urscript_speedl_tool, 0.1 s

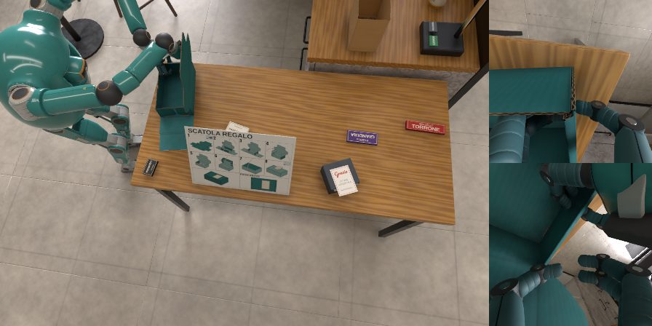R -401 1252 984, 2 91 42, -62 -32 71, 20, tips 0 -19 129, 12 18 131, -12 17 130. L -476 1330 961, 25 97 -3, 9 1 100, 4, tips 0 13 129, 12 -10 130, -12 -8 129. Base. Camera 1364, -8 94 33, 100 8 0

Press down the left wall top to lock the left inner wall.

speedl(in_tool([0.016, -0.020, 0.056, 0.00, 0.00, 0.00]), a=5) # right
rq_move(216) # right
set_thumb([0.000, 0.000, 0.000]) # right
set_index([0.000, 0.000, 0.000]) # right
set_middle([0.000, 0.000, 0.000]) # right
speedl(in_tool([0.000, 0.000, 0.000, 0.00, 0.00, 0.00]), a=5) # left
rq_move(254) # left
set_thumb([0.000, 0.000, 0.000]) # left
set_index([0.000, 0.000, 0.000]) # left
set_middle([0.000, 0.000, 0.000]) # left
set_base([0.000, 0.000, 0.00])
